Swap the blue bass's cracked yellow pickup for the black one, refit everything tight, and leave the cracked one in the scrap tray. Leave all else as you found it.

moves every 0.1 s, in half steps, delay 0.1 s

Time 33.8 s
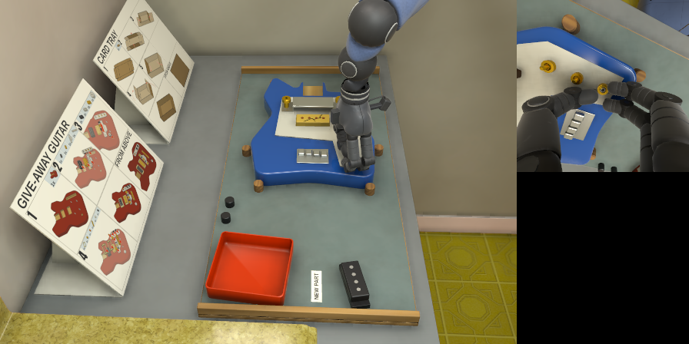C542 R540712498500600500524500403009t500481659i515516660m485508660e620594564

Rt500504499i500497499m500500499
hold
Rt500503499i500497499m500499500
Rt500503499i500497499
Ri500496499m500498500
R502498496500490500500t500504498i500495498m500498499
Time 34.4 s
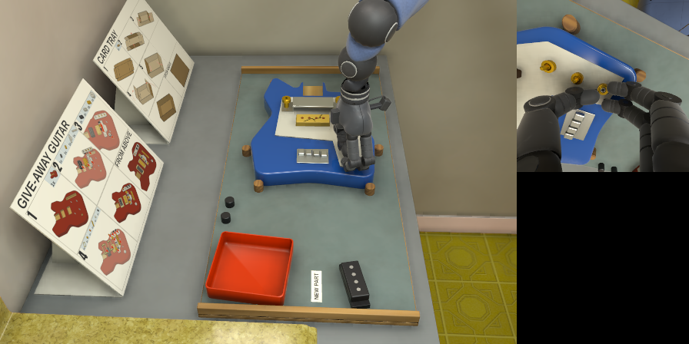C542 R540712498500600500524500403006t500484658i515515660m485508659e620594564

R502498496500476500500t500505498m500498499
R502498494500446500500i500494498m500498499
R504498492498416500500t500506497m500498499e502490496
R506498492498404500500t500506497i500493497m500498499e504486496
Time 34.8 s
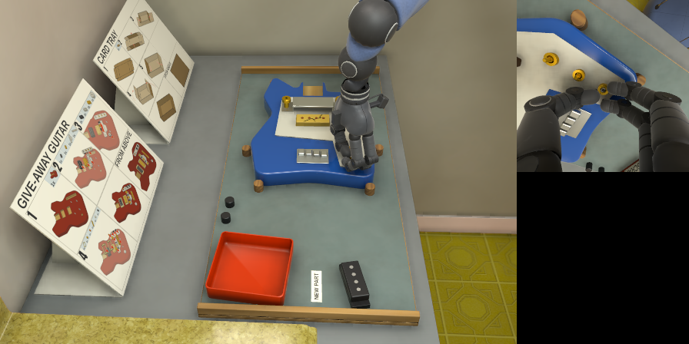C542 R540712497500600500552500414005t500484658i515515660m485506658e620593563

R506498494500404500500t500507497i500492497m500498499e502488496
R506498494500406500500t500507496m500498499
R508498496500406500500t500508496i500490496m500498499e506490500
R508498498498406502500m500498499e508488498
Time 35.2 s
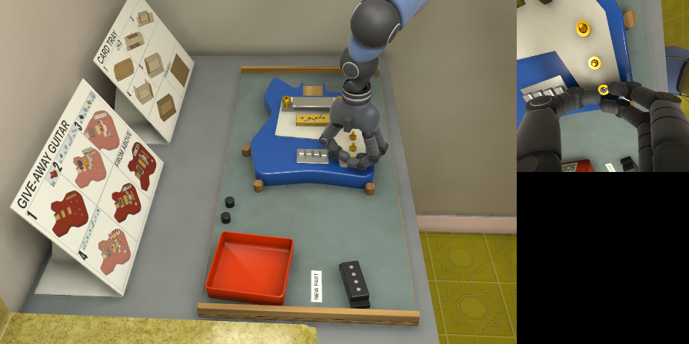C542 R542712496500600500598500479003t500485659i515516661m485504657e620590562

R508498498498406500500t500509495i500489495m500498499e508488498
R508500500500406500500e506492500
R508500502500404502500t500510494i500488494m500498499e506492498
R506500502500410502500t500507496i500491496m500499500e506490498
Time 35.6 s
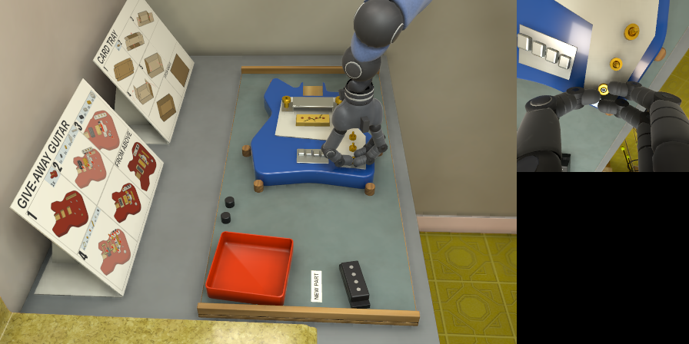C542 R543712496500600500587500549002t500485659i515516661m485502656e621586561

R504500502500438500500t500502499i500497499
R502500502500464500500t500499500i500501500m500502500
R500500500500484500500t500497500i500503500m500504500
Rt500496500i500504500m500505500
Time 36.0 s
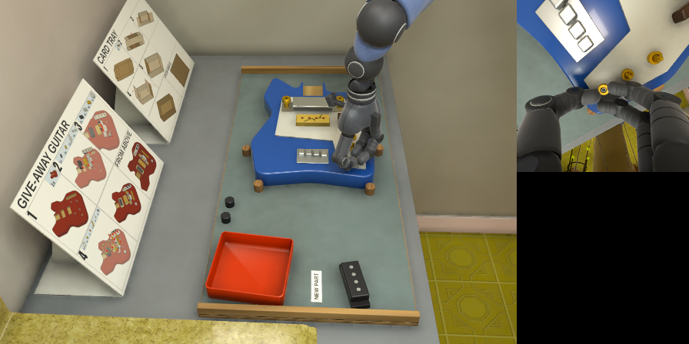C542 R543712497500600500567500574004t500484659i515516661m485503656e622585560

Rt500495500i500505500m500507501
R502496498t500495500i500503500m500512503
Rt500498500i500500499m500511503
Rm500509502
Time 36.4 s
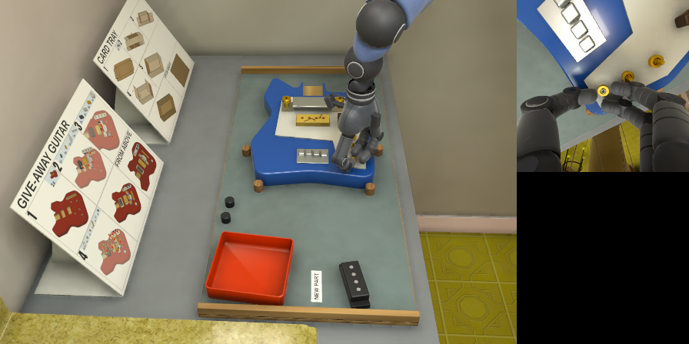C542 R544712497500600500567500574015t500479659i515521661m485512658e622585560

R500498498500506500500t500501500
R502496498500518500500i500499500m500502501
R502496496500540500500m500501501
R498496494500570500500e498514506
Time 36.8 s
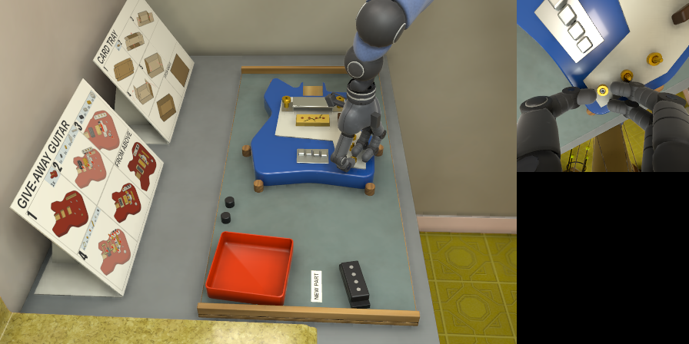C542 R544712497500600500574500567017t500479659i515519660m485518660e622586561

R496498494502590500500
R494498496502594500500e494518506
R494498496500596500500
R496498498500596500500e496518506
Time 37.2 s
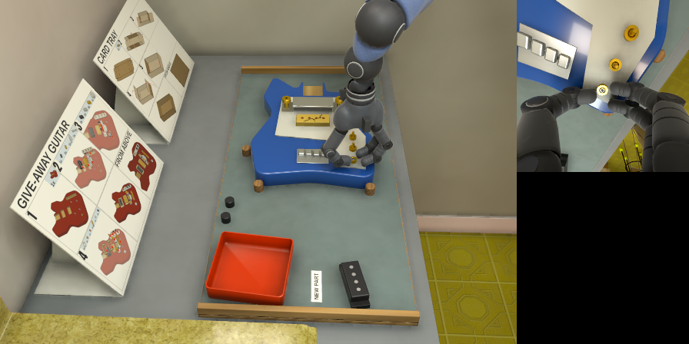C542 R542712496500600500600500498017t500479659i515519660m485519660e621589562

R496498498502594498500
R496496498502594498500
R496498500500594500500e502518508
R496498502500596500500
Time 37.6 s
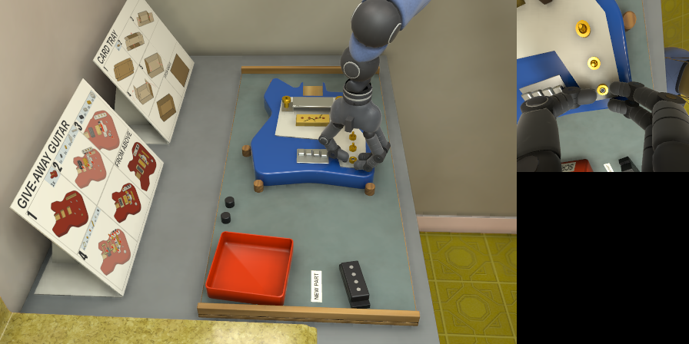C542 R541712497500600500574500433017t500479659i515519660m485519660e620592563

R498496502502596500500
R500498502502578500500t500505500i500495500m500495500e500514506
R500498500500546500500
R500496498500520500500t500505500i500495500m500495500
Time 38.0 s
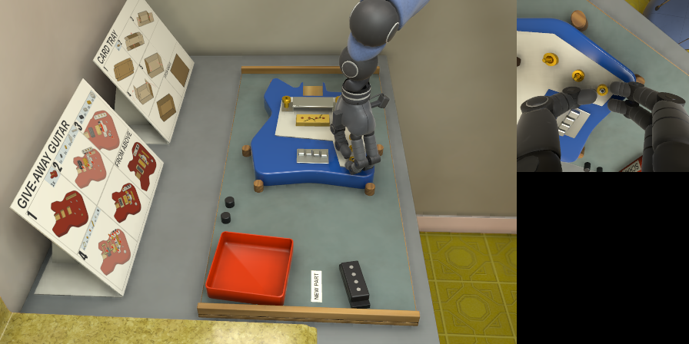C542 R541712498500600500527500404011t500482659i515516660m485516660e620594564

R500496498500508500500t500499500i500495500m500495500
Ri500499500m500495500
Ri500500499m500495500
Rm500495500
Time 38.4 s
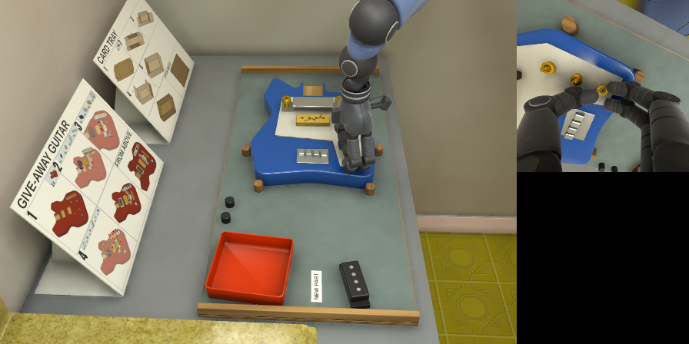C542 R541711498500600500524500403009t500482659i515514661m485511660e620595564

Rt500503499i500497499m500499499
Rt500505497i500495498m500499498
R500498498t500507497i500493498m500498498
Rt500505497i500494497m500499498
Rt500505498i500494498m500499500
Rt500505497i500493497
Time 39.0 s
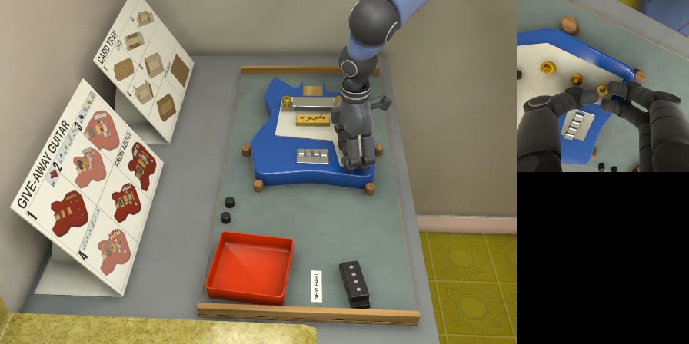C542 R541712498500600500524500403006t500483659i515515661m485507658e620595564

Rt500506497m500499500
R500498498500498500500i500492497
R500498498500490500500
R500498496500476500500
R502498494500446500500e498492496
R502498492500416502500
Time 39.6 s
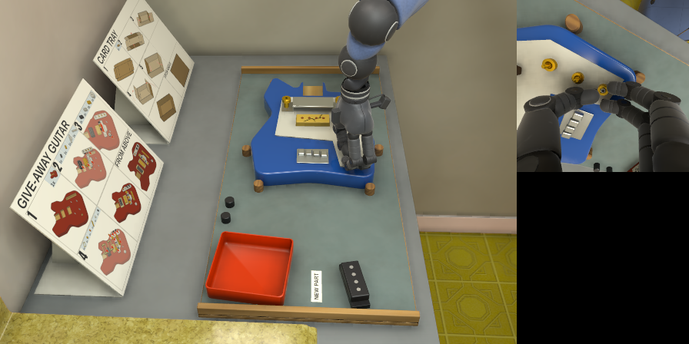C542 R541712498500600499537499407005t500483659i515515661m485506658e620594564

R504498492500404502500
R506498494500402500500e500488494
R506498494500404500500
R506498494500406502500t500506497i500491496m500499500e504488496
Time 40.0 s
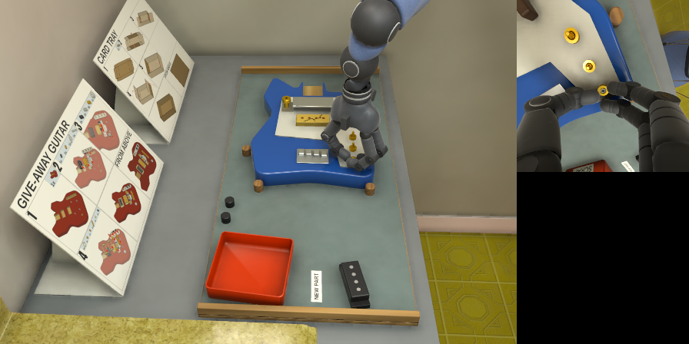C542 R542712497500600500592500462005t500484659i515515661m485506658e620591562

R508498496498404502500
R508498496500404500500e504488496
R508498498500406500500e504488496
R508498498500406500500e506490498
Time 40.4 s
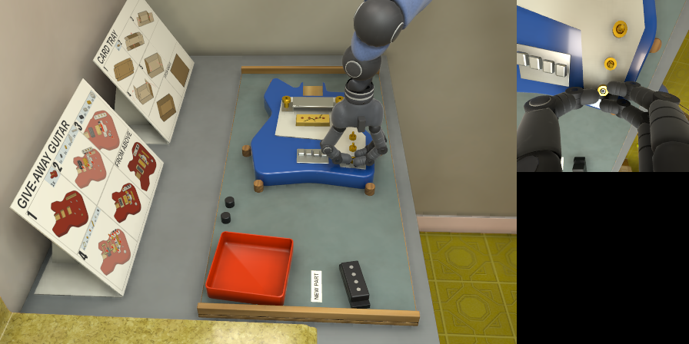C542 R543712497500600500595500532004t500483659i515515661m485505658e621587561

R508498500498412500500t500505498i500494497e506492498
R506498500500436500500t500501499i500498499
R504500498500466500500t500499500i500501500m500501500
R504500498500496500500t500498500i500503500m500503500
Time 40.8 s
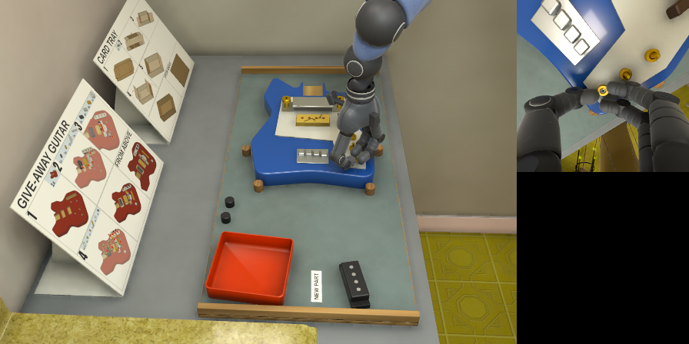C542 R543711497500600500570500571005t500483659i515515661m485505658e622585560

R502498498500524500500t500496500i500504500m500504500
R498498496500558500500t500495500i500505500m500506500e498512506
R496498494502586500500m500510501
R494498494502596500500t500499500i500501499m500509502
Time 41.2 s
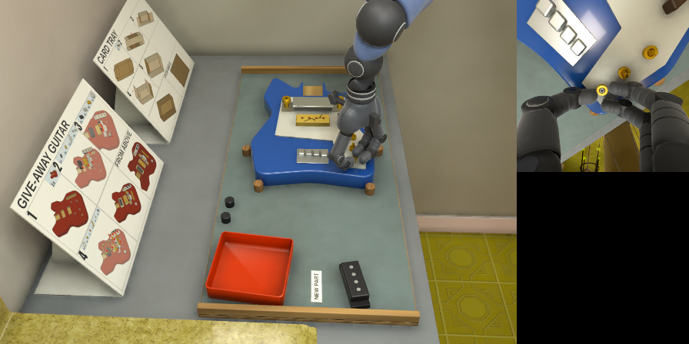C542 R543712497500600500591500540015t500478659i515519661m485512658e621587561

R494496496502594500500t500501500m500507502e498518508
R494496498500594500500
R496498498500596500500e498516506
R496498500502596500500
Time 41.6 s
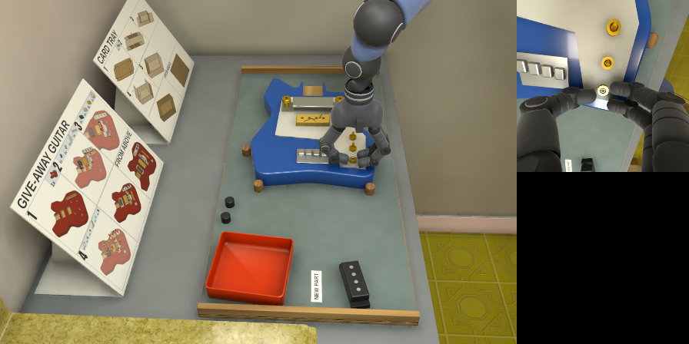C542 R542712497500600499595500470017t500479659i515519660m485518660e621590562

R496496500502596498500
R496498500500594498500e498520508
R496498502500596500500
R498496502502588500500t500506500i500495500m500495500e502516508
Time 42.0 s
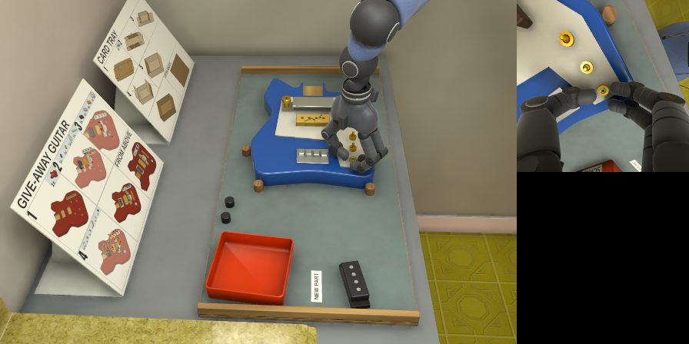C542 R541712497500600499552500415017t500479659i515519660m485518660e620594564

R500498500502560500500
R500498498502530500500t500506500i500495500m500495500
R500498498500512500500t500501500i500495500m500495500
Rt500499499i500499499m500495500
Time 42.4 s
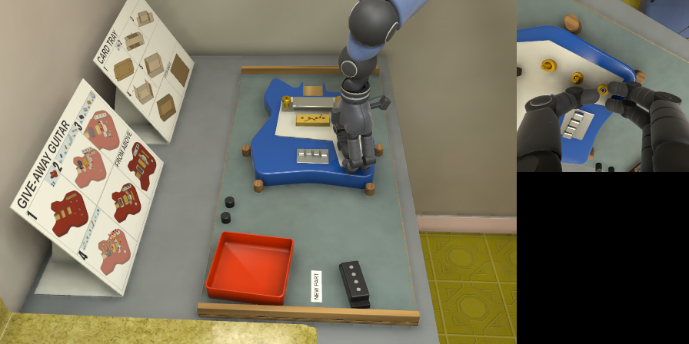C542 R540712498500600500524500403008t500484660i515515661m485513660e620595564

Rm500495500
Rt500500499i500498499m500498500
R502498498500498500500t500503499i500497499m500500499
R502496498500490500500t500505498i500495498m500499498
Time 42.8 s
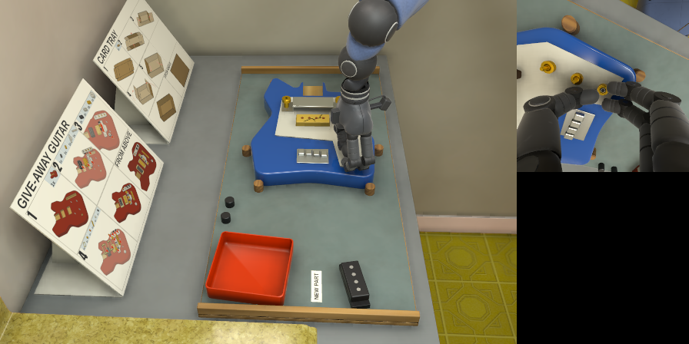C542 R540712498500600500525500403007t500483659i515515660m485509660e620595564

R502496498500474500500t500507497i500494497m500497498
R502498494500442500500i500493497e500490496
R504498492500414500500
R506496492500404502500i500492497
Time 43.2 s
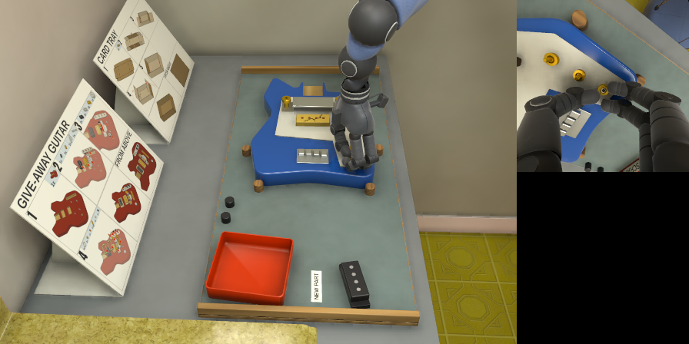C542 R541712497500600500553500415005t500484659i515515661m485507658e620593563

R506498494500404502500e504488498
R508498496500404500500
R508498496500404500500e502488496
R508498496498406500500e506488496
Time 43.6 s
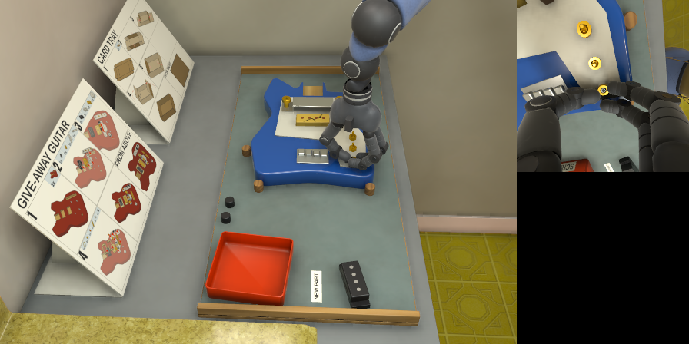C542 R542712497500600500596500472004t500484659i515515661m485506658e620589562

R508498498498406500500e506490498
R508498500500406500500e506490498
R508498502500406502500e508490498
R506498502500414500500t500505498i500494498m500499500e508490500
